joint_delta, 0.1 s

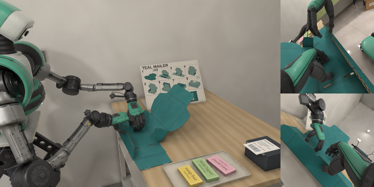R joints 13 28 -46 117 -11 -47 41, 459 0 77, 43 18 -89, 81 35 46, 41, tips 15 20 124, 21 76 125, 4 76 125, -13 77 122, -28 79 109. L joints 45 26 -44 68 79 -74 -67, 520 109 17, -1 -1 -100, -7 100 0, 42, tips 16 -18 124, 21 -75 125, 4 -75 125, -13 -77 122, -27 -79 109. Torso joints 317. Base. Camera 271 -985 624, 25 91 -35, 96 -28 -5

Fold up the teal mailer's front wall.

R399505515534340582576499t501500500i500500500m500500500r500500500l500500500 L493494500480505508480501t500500501i501499501m500500501r500500500l500500500 B500500500
